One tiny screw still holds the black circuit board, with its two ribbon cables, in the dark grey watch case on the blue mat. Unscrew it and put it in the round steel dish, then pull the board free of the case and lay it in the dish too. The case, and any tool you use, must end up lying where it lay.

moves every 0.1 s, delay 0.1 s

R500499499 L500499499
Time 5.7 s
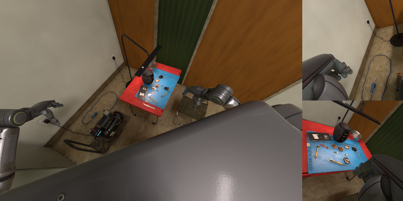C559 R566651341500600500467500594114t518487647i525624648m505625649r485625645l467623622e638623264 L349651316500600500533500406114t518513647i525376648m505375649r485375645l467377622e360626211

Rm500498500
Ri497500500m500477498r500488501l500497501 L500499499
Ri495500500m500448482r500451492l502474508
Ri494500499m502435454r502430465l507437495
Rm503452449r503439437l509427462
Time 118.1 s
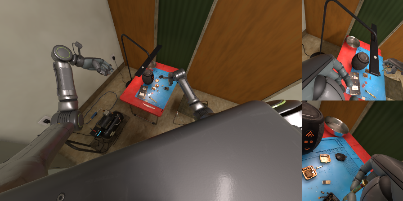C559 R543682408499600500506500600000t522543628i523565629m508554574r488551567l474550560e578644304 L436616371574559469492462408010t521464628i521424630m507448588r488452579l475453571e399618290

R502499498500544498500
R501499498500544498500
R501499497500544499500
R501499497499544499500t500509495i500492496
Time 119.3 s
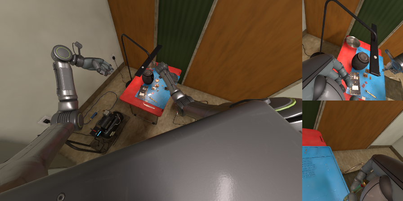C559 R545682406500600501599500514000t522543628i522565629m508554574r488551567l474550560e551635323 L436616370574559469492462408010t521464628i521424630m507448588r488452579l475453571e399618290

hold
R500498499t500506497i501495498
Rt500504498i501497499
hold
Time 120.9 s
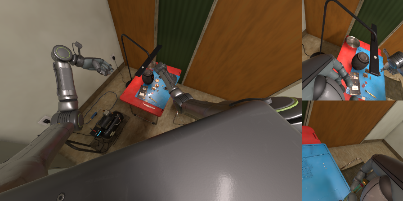C559 R544686406500600500600500508000t521543628i523565630m508554575r488551567l474550561e549633324 L436616370574559469492462408010t521464628i521424630m507448588r488452579l475453571e399618290

R500501499
R500501499
R500501499
R500499499t500505498i500496498
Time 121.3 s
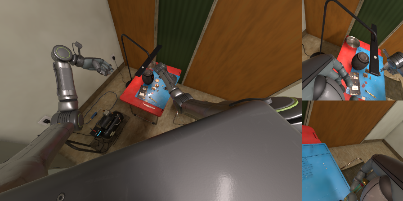C559 R544686407500600500600500508000t521543628i523565630m508554575r488551567l474550561e549633324 L436616370574559469492462408010t521464628i521424630m507448588r488452579l475453571e399618290

Ri500495498
hold
Rm500500499
Rl500500499
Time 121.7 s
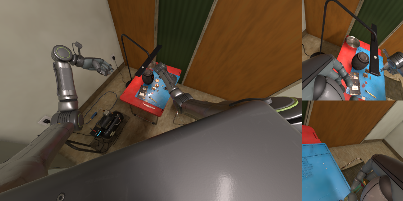C559 R544686406500600500600500508000t521543628i522565630m508554575r488551567l474550561e549633324 L436616370574559469492462408010t521464628i521424630m507448588r488452579l475453571e399618290

hold
hold
Rt501506497
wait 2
R500497500
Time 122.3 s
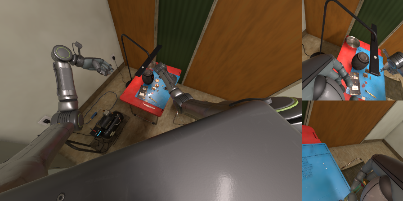C559 R544686406500600500600500508000t521543628i522565630m508554574r488551567l474550560e549633324 L436616370574559469492462408010t521464628i521424630m507448588r488452579l475453571e399618290

R500496500
R501495500
hold
hold
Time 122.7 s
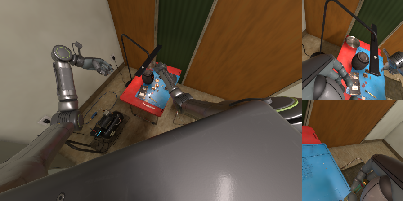C559 R544685406500600500600500508000t521543628i522565630m508554574r488551567l474550560e549633324 L436616370574559469492462408010t521464628i521424630m507448588r488452579l475453571e399618290

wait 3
R501499500
R501500500
R501501500
hold
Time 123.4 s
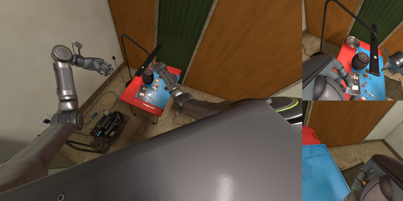C559 R545685407500600500600500508000t521543628i522565630m508554574r488551567l474550560e550633324 L436616370574559469492462408010t521464628i521424630m507448588r488452579l475453571e399618290

R500501499
R500501499
hold
R500501499
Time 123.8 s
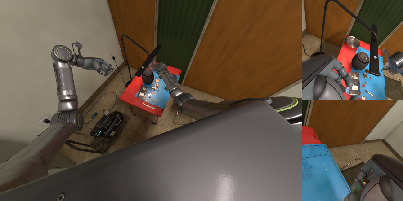C559 R545686407500600500600500508000t521543627i522565630m508554574r488551567l474550560e550633324 L436616370574559469492462408010t521464628i521424630m507448588r488452579l475453571e399618290

R500502499
Rt500506497i501494497
R500499499t500507497i501493496
hold
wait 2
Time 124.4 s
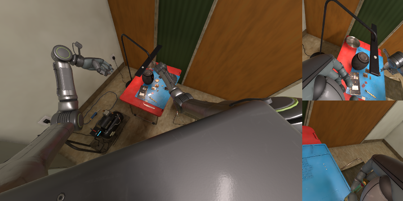C559 R545686407500600500600500508000t521543627i522565629m508554574r488551567l474550560e550633324 L436616371574559469492462408010t521464628i521424630m507448588r488452579l475453571e399618290

hold
hold
R500499499500494500500
R500500500500484500500
R499501500500474500500
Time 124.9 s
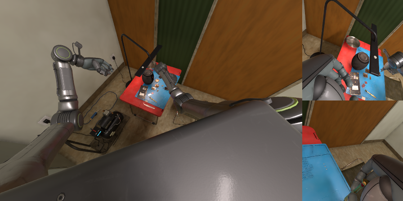C559 R545686407500600500599500513000t521543627i522565629m508554574r488551567l474550560e550634323 L436616370574559469492462408010t521464628i521424630m507448588r488452579l475453571e399618290

R499501501500467500500t501508496i502492496
R499501501500464500500t501509496i502491496
R499501501500463500500
R498501501501463500500t501510496
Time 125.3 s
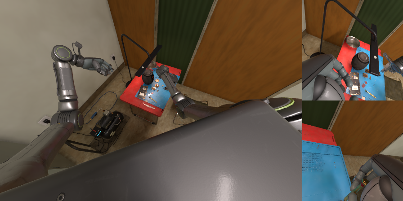C559 R544686408500600499589500546000t521543627i523565630m508554574r488551567l474550560e554640316 L436616371574559469492462408010t521464628i521424630m507448588r488452579l475453571e399618290

R498501500501463500500i501491495
R498501500501463500500
R499501500501463500500
R498501500500463500500
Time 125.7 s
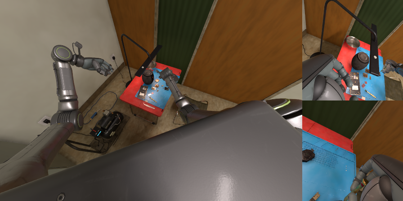C559 R544686408500600500568500573000t521543627i523565630m508554574r488551567l474550560e559643310 L436616371574559469492462408010t521464628i521424630m507448588r488452579l475453571e399618290

R499502499500464500500
R498502499500464501500
R499501499501463501500
R499501499501463501500
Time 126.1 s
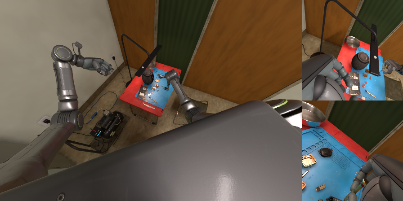C559 R543686408501600499536500593000t521543627i523565629m508554574r488551567l474550560e567645306 L436616371574559469492462408010t521464628i521424630m507448588r488452579l475453571e399618290

R499501499501463501500
R499502499500463501500
R499502498500463501500
R499501498500463500500
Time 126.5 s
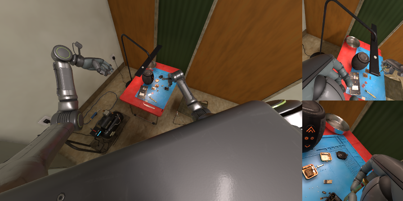C559 R542686408500600500492500600000t521543627i523565629m508554574r488551567l474550560e579644305 L436616371574559469492462408010t521464628i521424630m507448588r488452579l475453571e399618290

R499501498500464500500
R498502498500464501500
R499501499500464501500
R499501499500463501500
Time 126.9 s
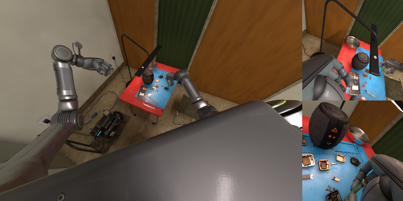C559 R541686408501600500460500592000t521543627i523565629m508554574r488551567l474550560e584641307 L436616371574559469492462408010t521464628i521424630m507448588r488452579l475453571e399618290

R499501498500463501500
R499501498500463501500
R499501498500463501500
R499501498500463501500
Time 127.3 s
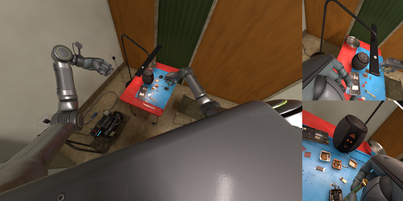C559 R541686408501600500428500570000t521543627i523565629m508554574r488551567l474550560e589637312 L436616371574559469492462408010t521464628i521424630m507448588r488452579l475453571e399618290

R499501498500463501500
R499501498500463501500
R499501498500464501500
R499501497500464500500
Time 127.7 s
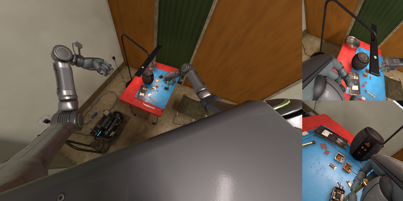C559 R541686408500600500407500537000t521543627i523565629m508554574r488551567l474550560e589632320 L436616371574559469492462408010t521464628i521424630m507448588r488452579l475453571e399618290

R499501497500463500500
R500501497500463500500
R500500497499463500500
R500501497499463500500
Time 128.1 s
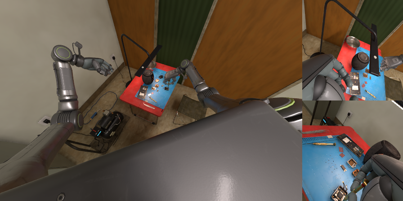C559 R541686407500600501400500500000t521543627i523565629m508554574r488551567l474550560e585626329 L436616371574559469492462408010t521464628i521424630m507448588r488452579l475453571e399618290

R500501497499463500500
R499500497500469500500
R499500497500479500500
hold
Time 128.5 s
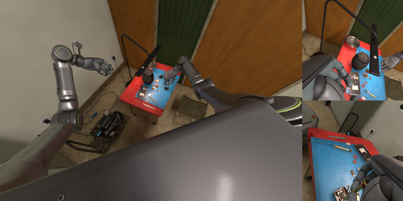C559 R540686406500600500408500462000t521543627i523565629m508554574r488551567l474550560e576617340 L436616371574559469492462408010t521464628i521424630m507448588r488452579l475453571e399618290

hold
hold
hold
hold
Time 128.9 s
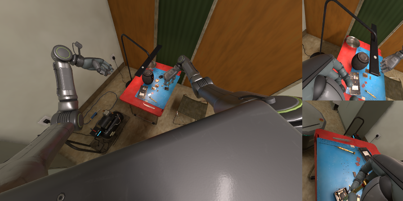C559 R540686406500600500409500458000t521543627i523565629m508554574r488551567l474550560e575617341 L436616370574559469492462408010t521464628i521424630m507448588r488452579l475453571e399618290

R500500498
R500499498
R500498498
R500496499
R500493499500504500500
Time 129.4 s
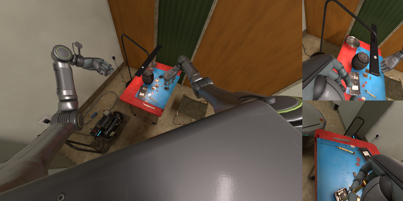C559 R541686406500600500409500458000t521543628i523565629m508554574r488551567l474550560e575617341 L436616370574559469492462408010t521464628i521424630m507448588r488452579l475453571e399618290

R500490500500509500500t502508496i501493497
R500489500500516500500t501505497i500496498
R500489500500521500500t501504498
R500492500500525501500
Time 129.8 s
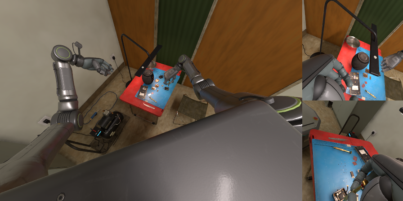C559 R541683406501600500404501471000t521543628i522565630m508554574r488551567l474550560e579619337 L436616370574559469492462408010t521464628i521424630m507448588r488452579l475453571e399618289

R499494500500526501500t501505498
R500496500500527501500t501506497i501495497
R500497500500527500500t501507497i501494497
R500498501500527500500t501508496i501493496
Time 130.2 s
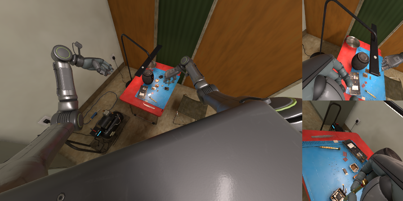C559 R540682407500600500400500495000t521543628i522565630m508554574r488551567l474550560e584623332 L436616370574559469492462408010t521464628i521424630m507448588r488452579l475453571e399618289

R500498501500527500500t501509495i501492496
R501499501500527500500t502510495i502491496
R501499500501527500500
R501499500501527500500
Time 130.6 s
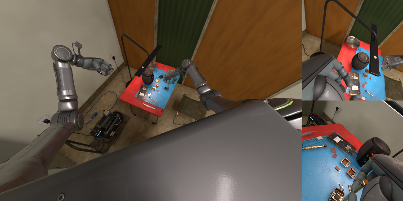C559 R541682407500600499404501527000t521543628i523565630m508554574r488551567l474550560e589629324 L436616370574559469492462408010t521464628i521424630m507448588r488452579l475453571e399618289

R500499500501527500500t501510495i501491495
R500498500501527500500
R501498500500527500500
R501498500500527500500
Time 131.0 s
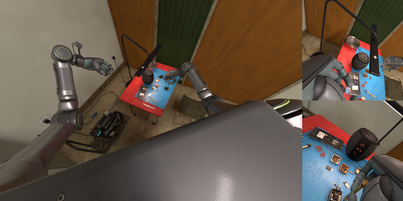C559 R541682407500600499416501554000t521543628i522565630m508554574r488551567l474550560e591633317 L436616370574559469492462408010t521464628i521424630m507448588r488452579l475453571e399618290

R501498500501527500500
R501499500501527500500
R501499500501527500500
R501499500500527500500
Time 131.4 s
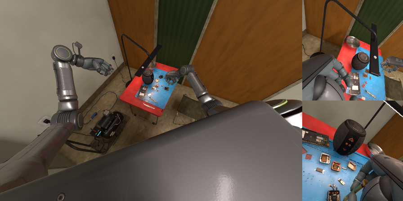C559 R542682408500600499434500575000t521543628i522565630m508554574r488551567l474550560e591636312 L436616370574559469492462408010t521464628i521424630m507448588r488452579l475453571e399618290

R501498500500527500500
R501498500500527500500
R501498499501526499500
R501499499501520499500
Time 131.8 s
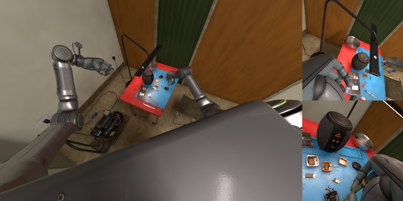C559 R542682408499600499458501591000t521543628i522565630m508554574r488551567l474550560e588640308 L436616371574559469492462408010t521464628i521424630m507448588r488452579l475453571e399618290

R500499499
hold
Rt501507497i501494497
R500498499500500500500t501504498i501497498
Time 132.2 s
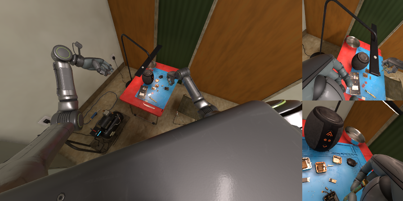C559 R542682408500600500468500595000t521543628i522565630m508554574r488551567l474550560e586641307 L436616371574559469492462408010t521464628i521424630m507448588r488452579l475453571e399618290

hold
hold
R500499499500508500500t500504498
R501499499500516500500
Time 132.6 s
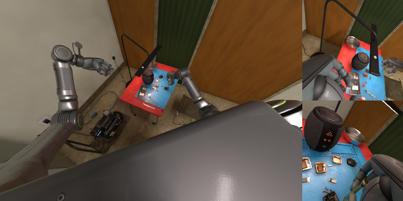C559 R542682408500600500468500595000t522543628i523565630m508554574r488551567l474550560e586641307 L436616371574559469492462408010t521464628i521424630m507448588r488452579l475453571e399618290

R501499499500523500500
R501498500500526500500
R502498499500527499500t500505498i500495498
R501498499500527499500t501506497i501494497
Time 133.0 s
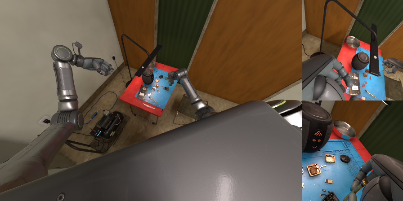C559 R543682408499600499494501600000t521543628i522565630m508554574r488551567l474550560e581643305 L436616371574559469492462408010t521464628i521424630m507448588r488452579l475453571e399618290

R502499499500527499500t501507496i501493496
R501499499500527499500t501508496i502492496
R501499499500527499500t501509496i502491496
R501499498500527499500i502491495
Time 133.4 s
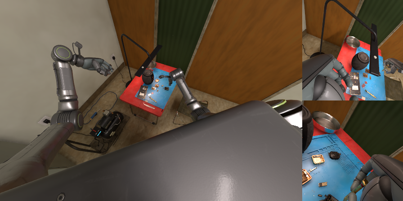C559 R544682408499600499523501597000t521543627i523565630m508554574r488551567l474550560e574644305 L436616371574559469492462408010t521464628i521424630m507448588r488452579l475453571e399618290

R501498498500527499500t501510495
R501498498500528499500
R501498498500528499500
R501499498500527499500
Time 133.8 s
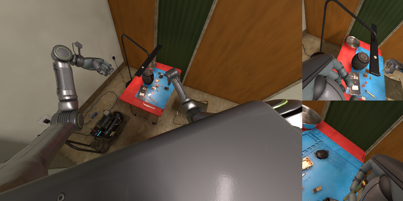C559 R544682407499600499550501587000t521543627i523565630m508554574r488551567l474550560e566644307 L436616371574559469492462408010t521464628i521424630m507448588r488452579l475453571e399618290

R501499498500527499500
R501499498500527499500
R501498498500527499500
R501498498500527499500
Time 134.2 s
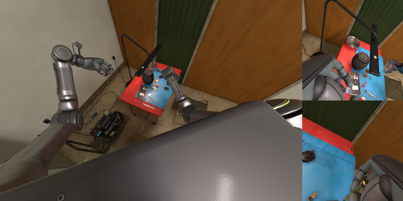C559 R544682407500600499573501569000t521543627i523565630m508554574r488551567l474550560e560643310 L436616371574559469492462408010t521464628i521424630m507448588r488452579l475453571e399618290

R501498498500527500500
R500498498500527500500
R500498498500527500500
R500498498500527499500
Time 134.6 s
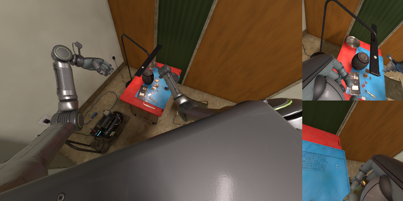C559 R545682407499600500588501548000t521543627i523565630m508554574r488551567l474550560e556641314 L436616371574559469492462408010t521464628i521424630m507448588r488452579l475453571e399618290

R500499498500527499500
R500499498500527499500
R500499498499523500500
R501498498499519500500
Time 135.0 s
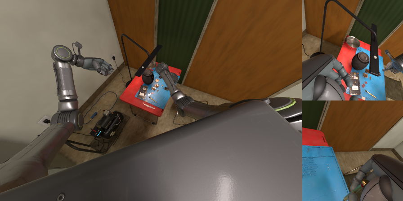C559 R545682406500600500598500518000t521543627i523565630m508554574r488551567l474550560e551636321 L436616370574559469492462408010t521464628i521424630m507448588r488452579l475453571e399618290

R501498498
hold
R500498499500502500500
hold
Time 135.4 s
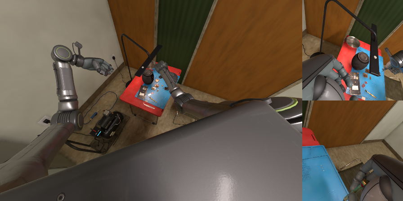C559 R545682406500600499600500508000t521543627i523565630m508554574r488551567l474550560e551634324 L436616370574559469492462408010t521464628i521424630m507448588r488452579l475453571e399618289

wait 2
R500499499
R499501500
R498503500
R498505500
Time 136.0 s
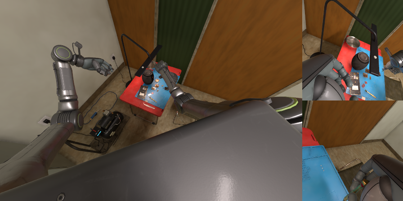C559 R545682406500600499600500508000t521543627i523565630m508554574r488551567l474550560e551634324 L436616370574559469492462408010t521464628i521424630m507448588r488452579l475453571e399618290

R498506500
R499506500
R500506500
R500505500
